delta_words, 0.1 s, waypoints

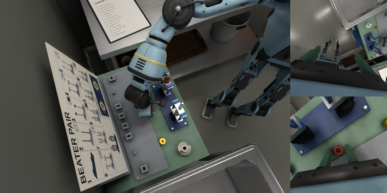R 15 832 233, 26 97 0, 2 0 -100, 41. L 483 374 103, 0 100 0, -94 0 34, 110. Base. Camera 1629, -1 94 34, 100 1 0

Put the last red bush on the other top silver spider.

R close 40 L down 1 B500500500
